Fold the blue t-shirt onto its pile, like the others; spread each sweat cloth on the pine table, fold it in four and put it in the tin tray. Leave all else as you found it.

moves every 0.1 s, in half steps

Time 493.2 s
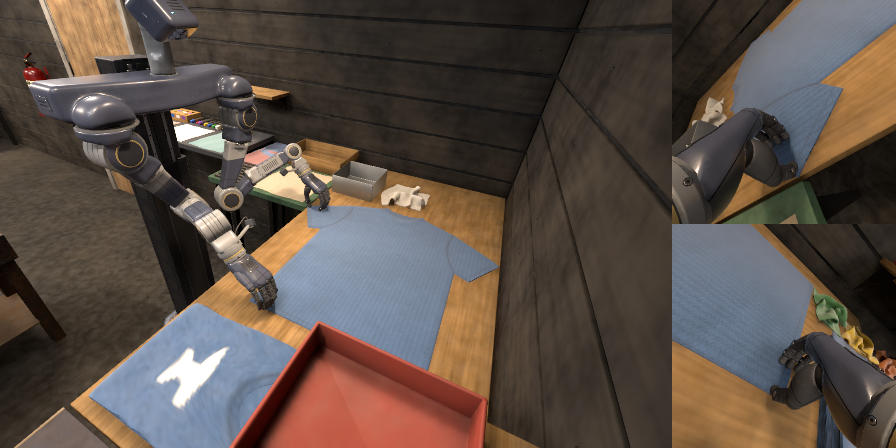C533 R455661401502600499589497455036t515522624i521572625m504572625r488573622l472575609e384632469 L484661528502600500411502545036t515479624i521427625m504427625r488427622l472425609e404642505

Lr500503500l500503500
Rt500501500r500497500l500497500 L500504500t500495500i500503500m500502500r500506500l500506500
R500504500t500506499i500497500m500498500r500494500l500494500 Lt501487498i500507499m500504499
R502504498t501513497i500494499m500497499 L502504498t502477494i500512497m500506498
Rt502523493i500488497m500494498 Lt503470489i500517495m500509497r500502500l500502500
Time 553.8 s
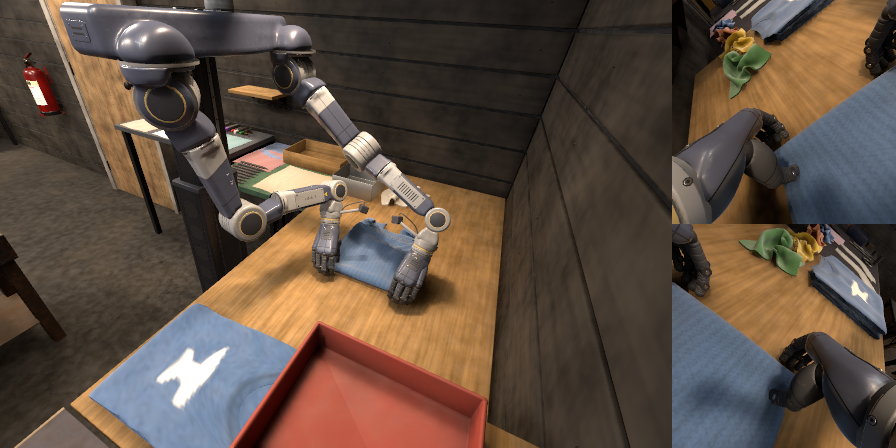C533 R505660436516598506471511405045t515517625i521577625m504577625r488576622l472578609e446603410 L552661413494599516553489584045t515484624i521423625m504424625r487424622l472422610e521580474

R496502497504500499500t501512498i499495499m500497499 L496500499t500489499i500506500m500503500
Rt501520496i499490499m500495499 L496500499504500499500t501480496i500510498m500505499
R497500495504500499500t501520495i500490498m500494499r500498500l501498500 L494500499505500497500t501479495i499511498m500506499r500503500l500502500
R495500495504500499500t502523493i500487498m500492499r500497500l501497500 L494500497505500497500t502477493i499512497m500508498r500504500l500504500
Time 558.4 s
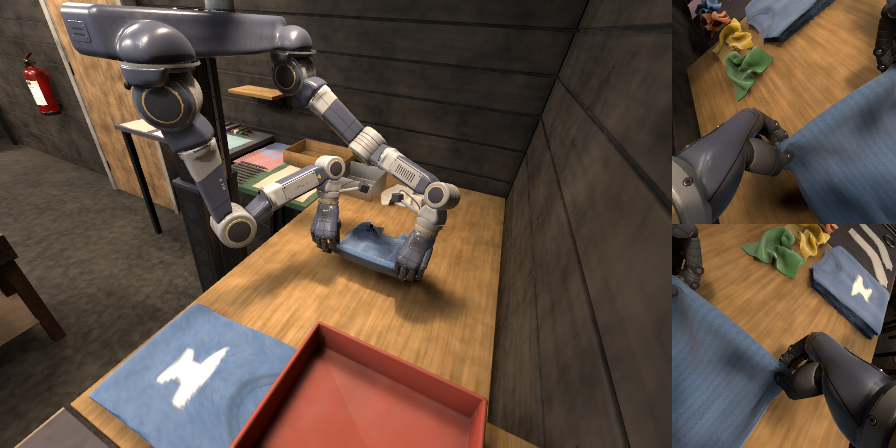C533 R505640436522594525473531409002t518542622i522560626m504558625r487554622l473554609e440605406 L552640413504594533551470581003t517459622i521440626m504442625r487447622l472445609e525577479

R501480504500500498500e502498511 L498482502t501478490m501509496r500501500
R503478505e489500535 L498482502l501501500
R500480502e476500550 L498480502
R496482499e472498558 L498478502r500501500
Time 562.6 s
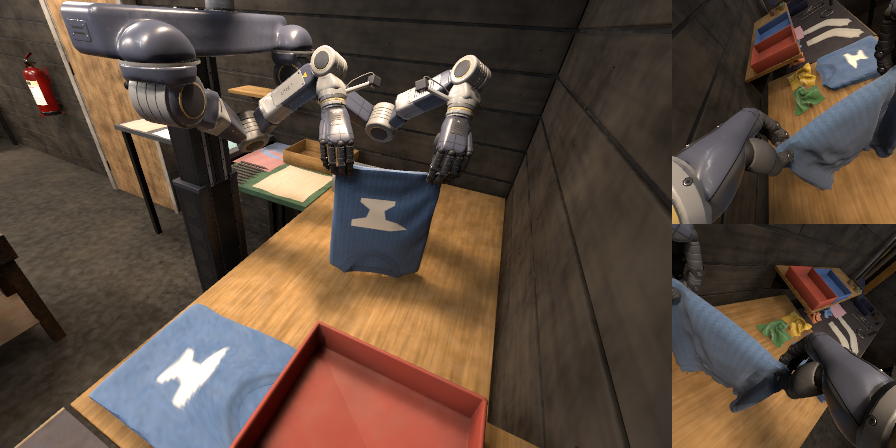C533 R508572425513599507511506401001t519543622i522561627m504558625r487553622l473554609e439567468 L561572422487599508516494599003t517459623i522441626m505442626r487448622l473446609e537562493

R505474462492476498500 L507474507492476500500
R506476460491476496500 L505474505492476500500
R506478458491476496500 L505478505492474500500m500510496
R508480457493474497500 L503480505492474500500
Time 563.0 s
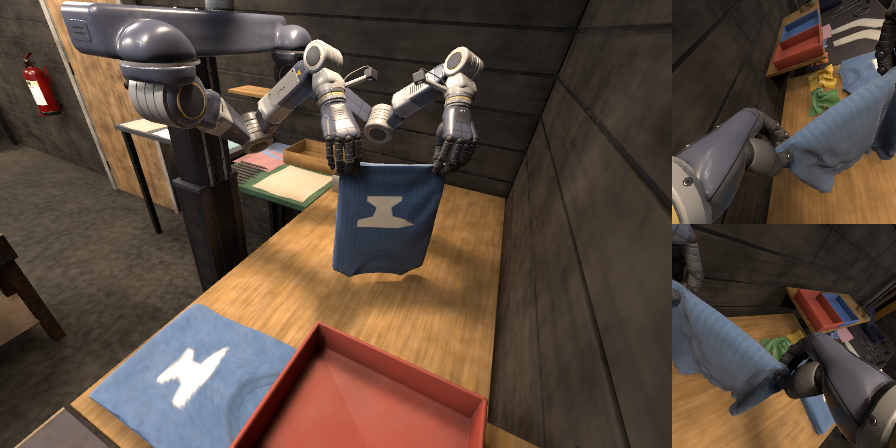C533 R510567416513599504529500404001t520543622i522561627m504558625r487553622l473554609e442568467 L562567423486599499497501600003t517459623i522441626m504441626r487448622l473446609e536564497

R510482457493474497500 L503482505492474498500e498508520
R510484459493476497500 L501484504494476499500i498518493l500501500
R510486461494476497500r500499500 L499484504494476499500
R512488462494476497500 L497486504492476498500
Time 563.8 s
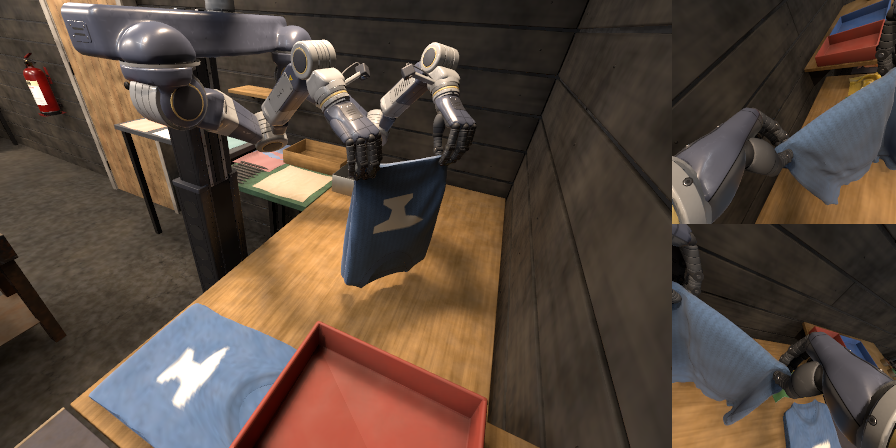C533 R517562399517599501563490423001t520543622i522561627m504557625r487552622l473554609e453565464 L563562424491598485460511591003t516459623i521441626m504442626r487448622l473447609e533570503

R515492464495476495500 L493490503496476497500
R515492464497478495500 L493492503496476497500
R517492467497478495500 L491492502496478497500
R519492467497476495500 L490492500496478497500
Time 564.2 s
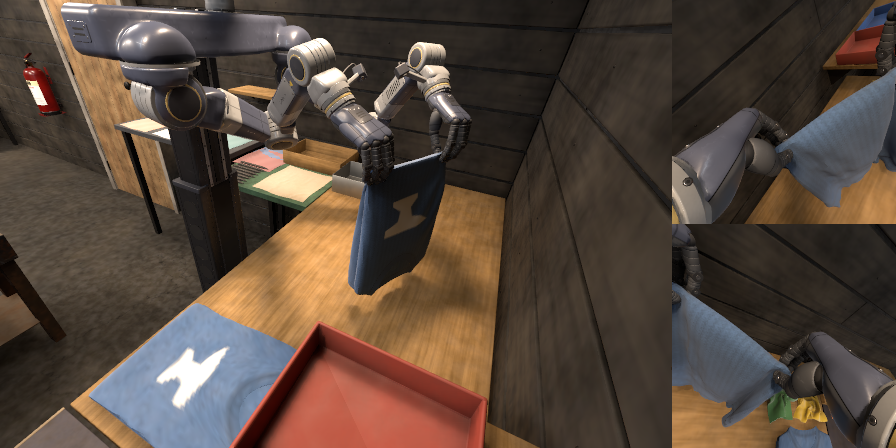C533 R522561392520598501575486436001t521543622i522561627m504557625r487552622l473554609e462562460 L563561425496598481445514582003t515459623i521441626m504442626r487448622l473447609e532572504

R519492465497476495500 L490494498496476497500
R519494465497478495500 L490494498496476497500
R518496469497478495500 L488494498496478497500r500501499
R518496471498478498500 L488494498496478497500
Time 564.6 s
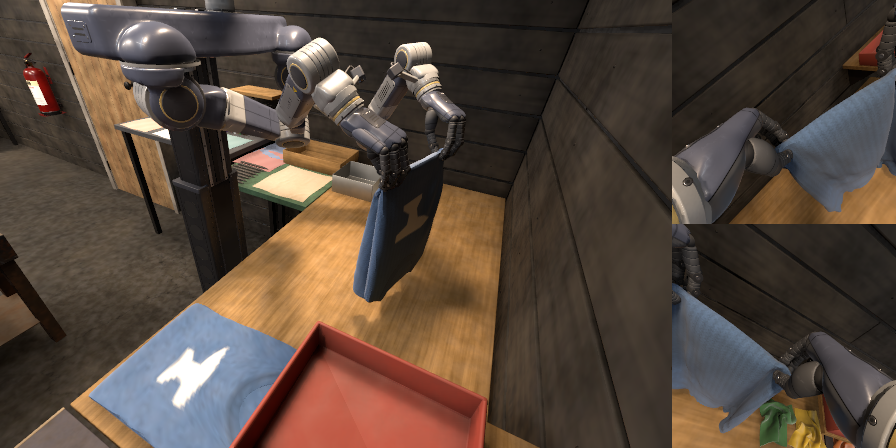C533 R527560384522598503585482450000t521543622i522561627m504557625r487552622l473554609e471558454 L561560424502597477431518570003t515459623i521441626m504441626r487448622l473447609e530574503

R518496473498480498500e536478470 L489496496499480496500
R517496475499482496500e531472478 L489496496498482498500
R514498478501484496500e529468477 L489496496498484498500
R512496482500486498500e525478478 L489498496500486498500
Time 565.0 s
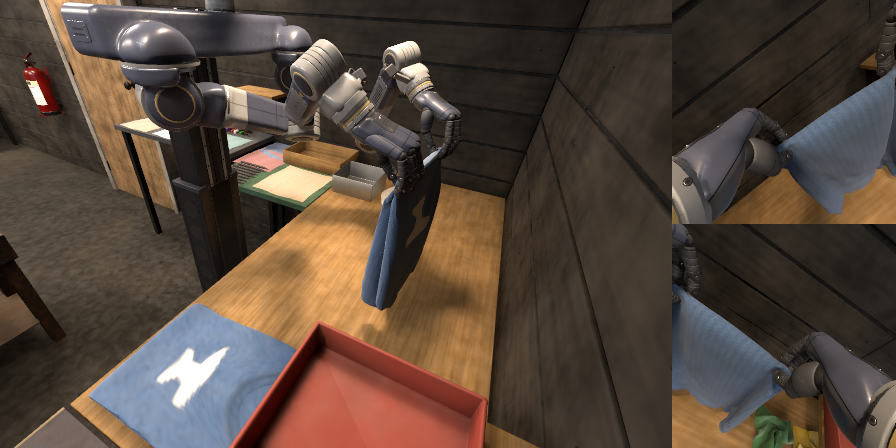C533 R532559379523597506591481462000t521543622i522561627m504557625r487552622l473554609e478552449 L560559424507597477423520560002t515459623i521441626m504441626r487448621l473447609e530574502

R509496483498486498500e521486476 L491496496500486498500
R509498485498488498500 L493496497498488498500
R507498487500492498500t497521490 L493498497498490498500
R504498491500494498500 L493500497500492500500
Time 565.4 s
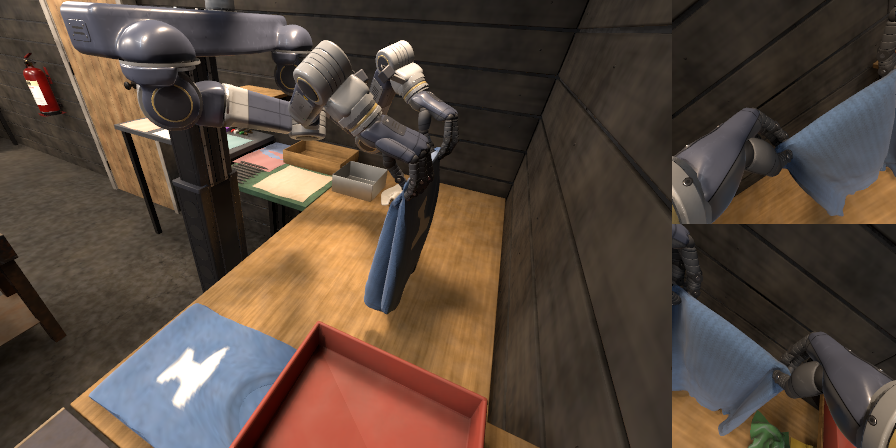C533 R534559376524597507593480470000t522544622i522561627m504557625r487552622l473554609e482550444 L559559423510597477418521553002t515459623i521441626m504441626r487448621l473447609e530574500

R503498493500494498500
L496498499500498500500e506494503
hold
hold
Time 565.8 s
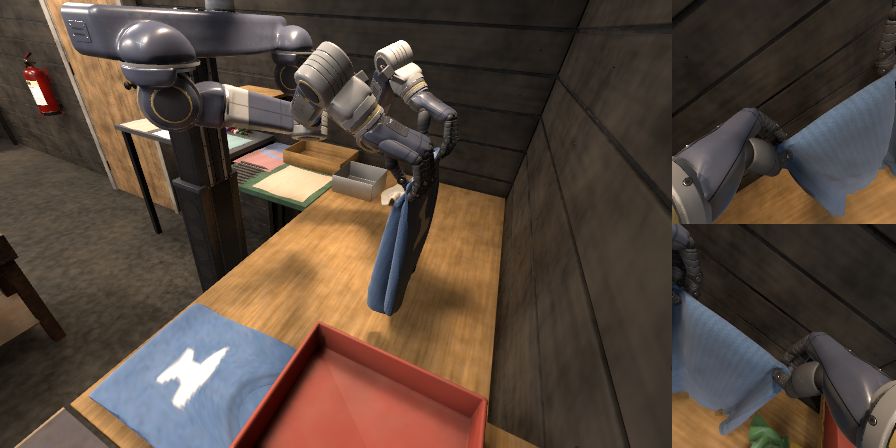C533 R535559376524597508594479472000t522544622i522561627m504556625r487552622l473554609e483550442 L559559423510597477417521552002t515459623i521441626m504441626r487448621l473447609e531574500

hold
hold
L496498499
hold
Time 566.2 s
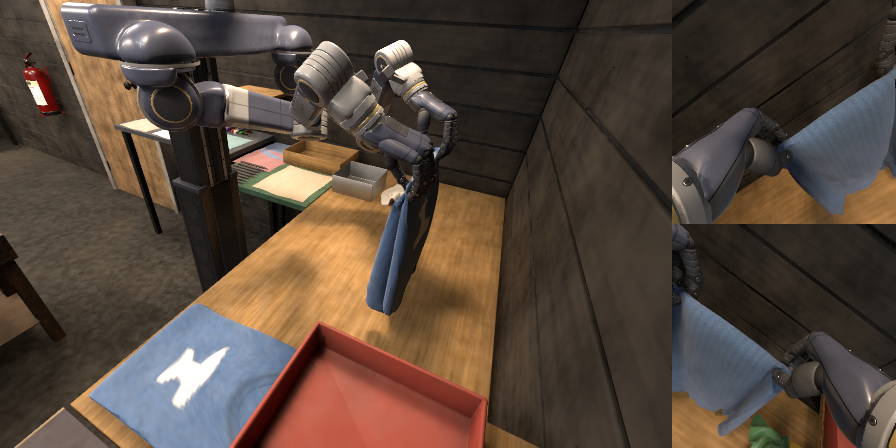C533 R535559376524597508594479472000t522544622i522561627m504556625r487552622l473554609e483550443 L559559423510597477417521552002t515459623i521441626m504441626r487448621l473447609e531573500

hold
hold
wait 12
B499499500
B496494500
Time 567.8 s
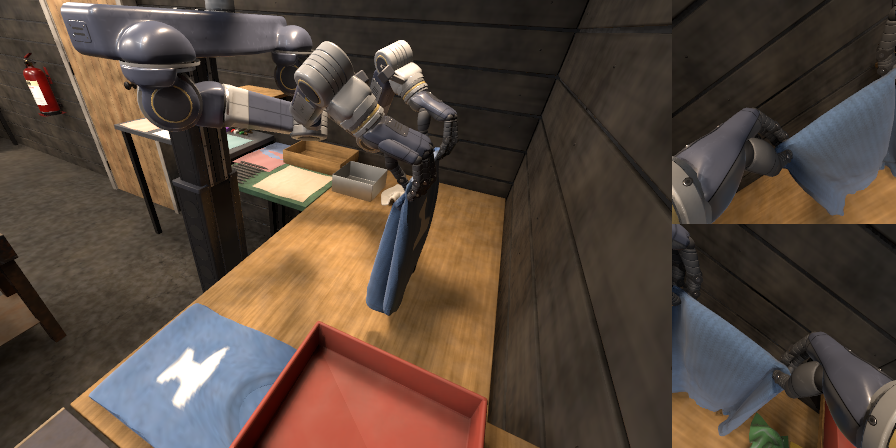C533 R535559376524597508594479472000t522544622i522561627m504556625r487552622l473554609e483550442 L559559423510597477417521552002t515459623i521441626m504441626r487448621l473447609e531573500

B491487500
B485480500
B480474500
B476468500
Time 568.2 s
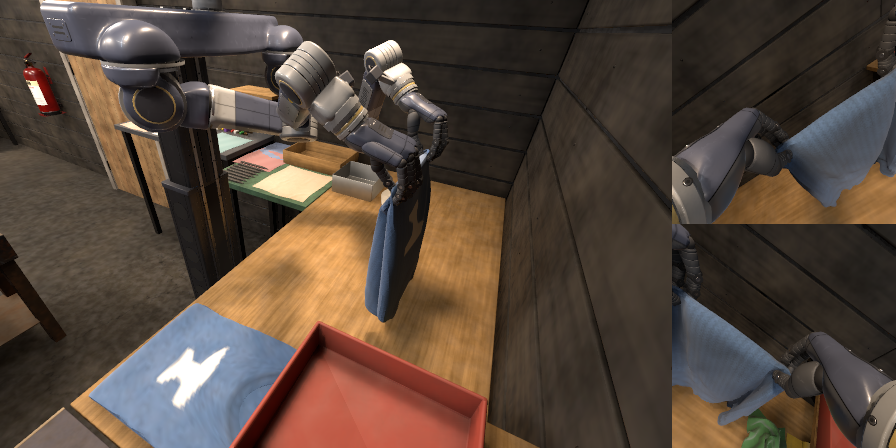C533 R526559371524597507594479472000t522544622i522561627m504556625r487552622l473554609e474550438 L550559418509597477417521552002t515459623i521441626m504441626r487448621l473447609e522573495

B473462500
R498500500 B469457500
B466453500
B463450500
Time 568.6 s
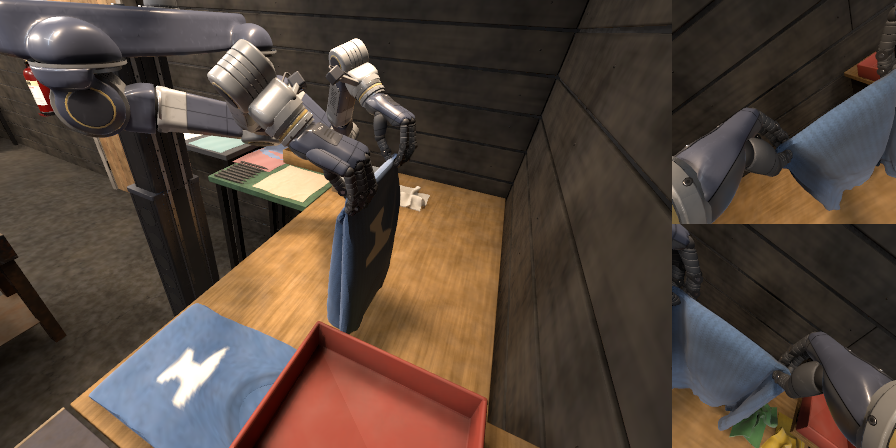C533 R509559362524597508594479472000t522544622i522561627m504556625r487552622l473554609e453550427 L532559409510597477417521552002t515459623i521441626m504441626r487448621l473447609e501573485

B461448500
B460446500
B459445500
B459444500
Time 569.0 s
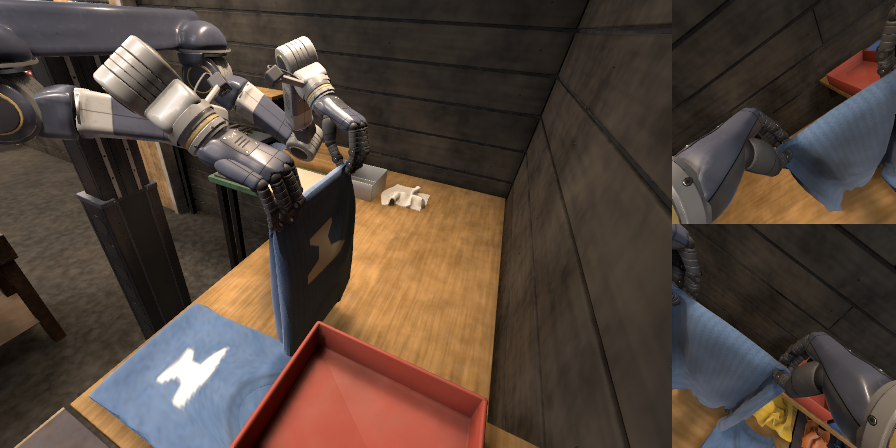C533 R479559347524597508594479472000t522544622i522561627m504556625r487552622l473554609e427550414 L502559394510597477417521552002t515459623i521441626m504441626r487448621l473447609e475573471

B460445500
B462448500
B464451500
B466454500
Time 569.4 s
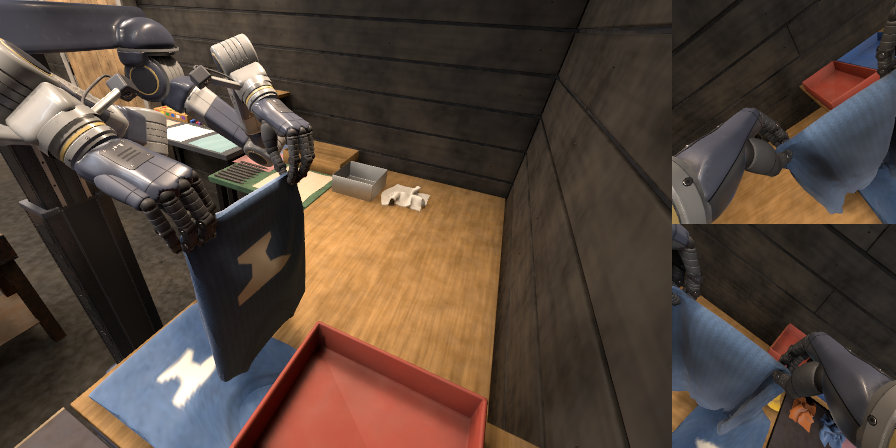C533 R452559334524597508594479472000t522544622i522561627m504556625r487552622l473554609e401550401 L476559380510597477417521552002t515459623i521441626m504441626r487448621l473447609e449573458

B469458500
B473463500
B477469500
B482475500
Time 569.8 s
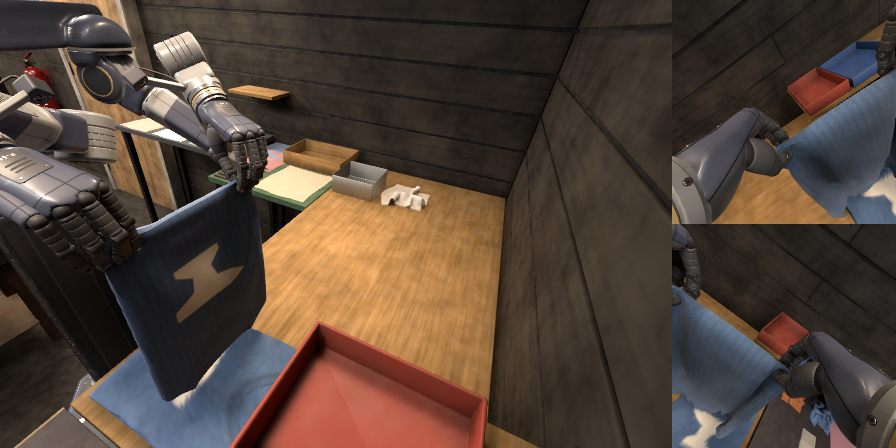C533 R434559324524597508594479472000t522544622i522561627m504556625r487552622l473554609e383550391 L457559371510597477417521552002t515459623i521441626m504441626r487448621l473447609e430573449

B487481500
B492488500
B496495500
hold
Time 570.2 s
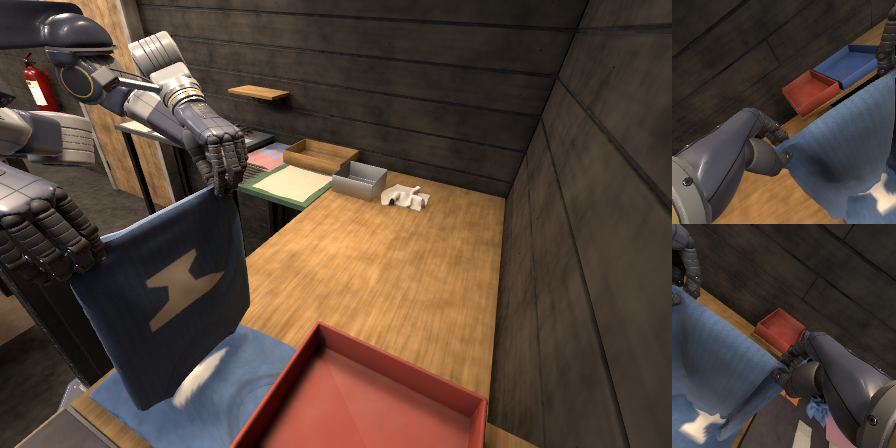C533 R428559320524597508594479472000t522544622i522561627m504556625r487552622l473554609e376550387 L451559367510597477417521552002t515459623i521441626m504441626r487448621l473447609e424573445

hold
hold
hold
hold
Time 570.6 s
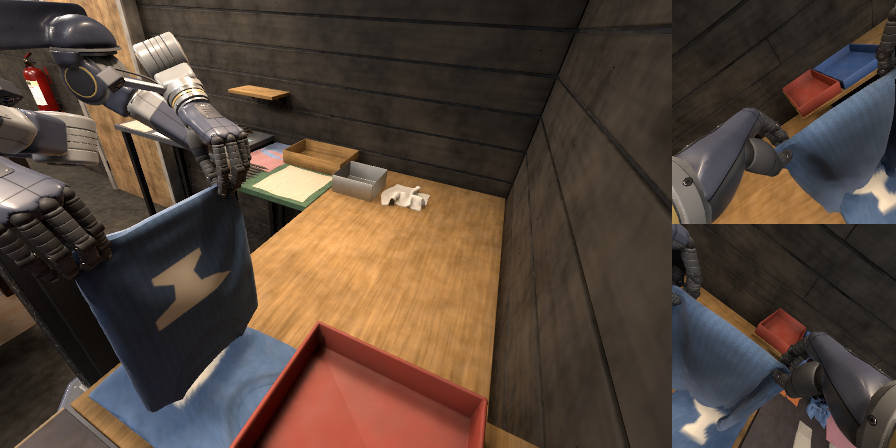C533 R428559321524597507594479472000t522544622i522561627m504556625r487552622l473554609e376550388 L452559368510597477417521552002t515459623i521441626m504441626r487448621l473447609e424573445

hold
hold
hold
hold
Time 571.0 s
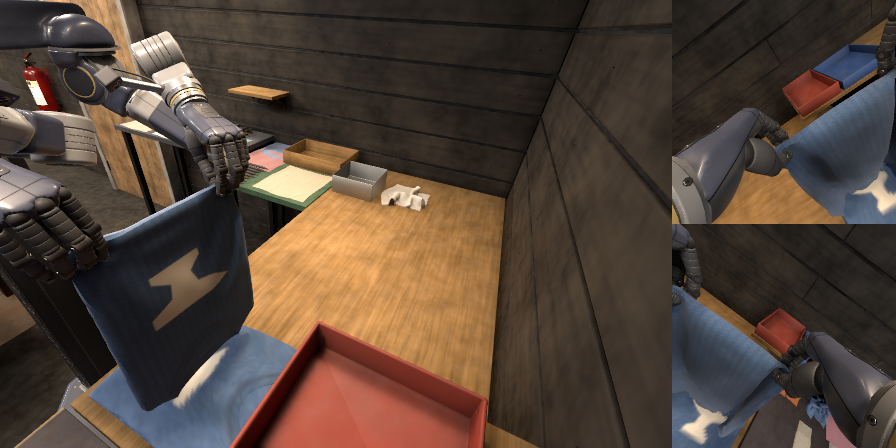C533 R428559321524597508594479472000t522544622i522561627m504556625r487552622l473554609e376550388 L452559368510597477417521552002t515459623i521441626m504441626r487448621l473447609e424573445

hold
hold
hold
hold
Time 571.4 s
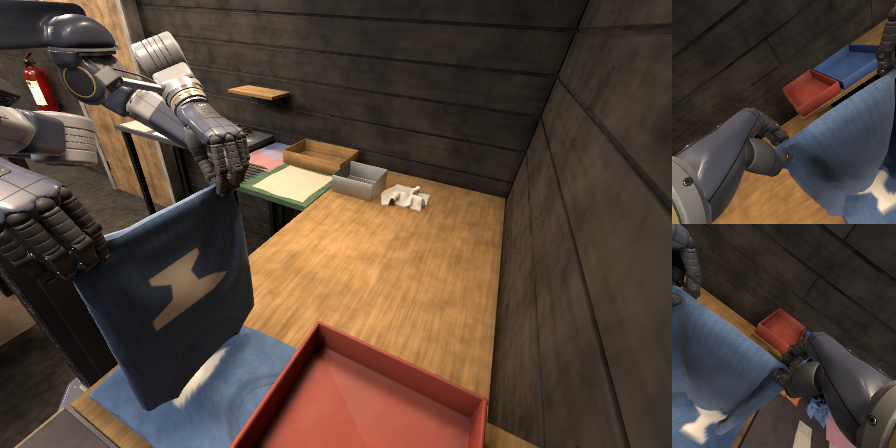C533 R428559321524597508594479472000t522544622i522561627m504556625r487552622l473554609e376550388 L452559368510597477417521552002t515459623i521441626m504441626r487448621l473447609e424573445

hold
hold
hold
hold
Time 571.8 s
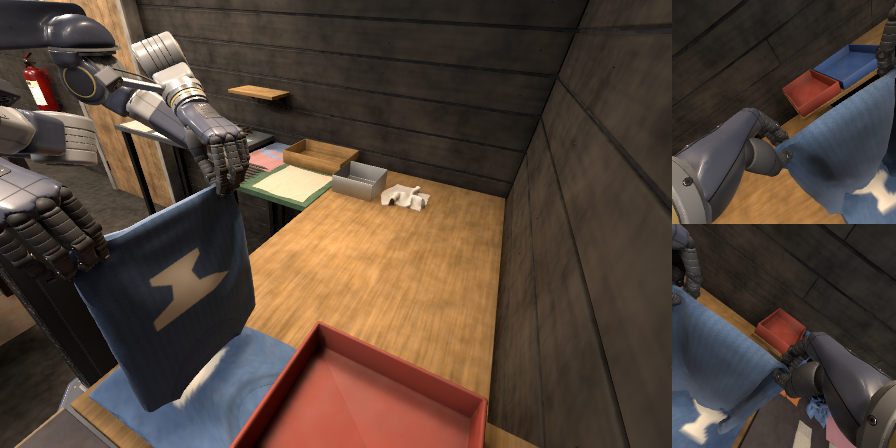C533 R428559321524597508594479472000t522544622i522561627m504556625r487552622l473554609e376550388 L452559368510597477417521552002t515459623i521441626m504441626r487448621l473447609e424573445

hold
hold
hold
hold
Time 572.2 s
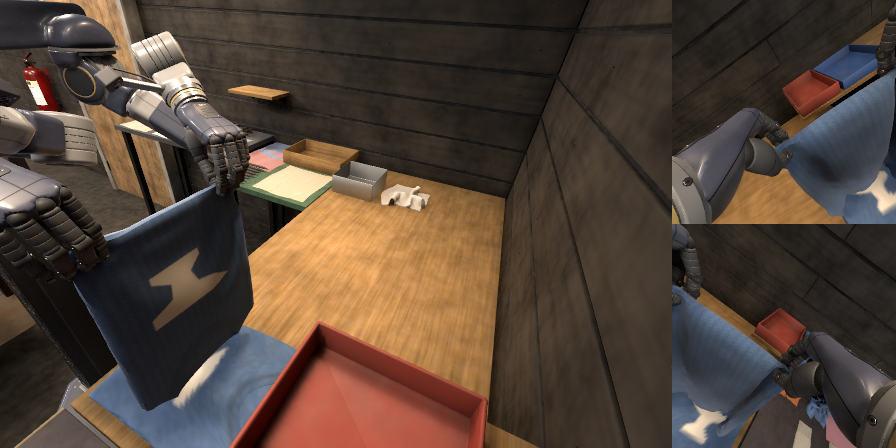C533 R428559321524597508594479472000t522544622i522561627m504556625r487552622l473554609e376550388 L452559368510597477417521552002t515459623i521441626m504441626r487448621l473447609e424573445

hold
hold
hold
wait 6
R503498496500498498500 L503498496498500498500
